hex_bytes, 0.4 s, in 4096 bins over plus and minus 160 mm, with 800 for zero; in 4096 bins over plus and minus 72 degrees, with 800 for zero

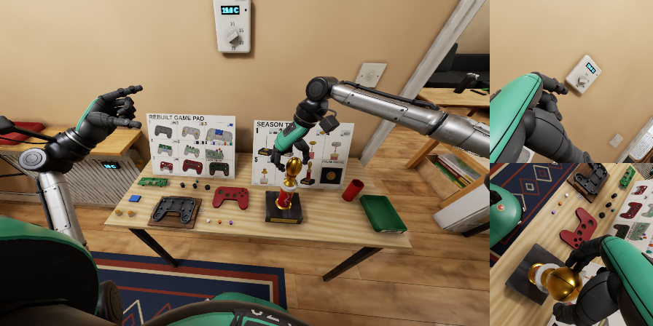R 147 357 360, 37 93 -3, -93 37 3, 53, tips 15 13 124, 23 81 126, 7 81 125, -10 41 64, -22 39 58. L -266 176 385, 98 -8 20, 22 37 -90, 72, tips 15 12 123, 15 -105 124, 6 -43 75, -10 -40 66, -22 -39 60. Base. Camera 627, -1 70 72, 100 1 0

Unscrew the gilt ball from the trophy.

7F97E281280AA17D327238008008008008008008008008008007F481380780080F80080080080080080040D800800800800800800800800800800800800800800800800800800
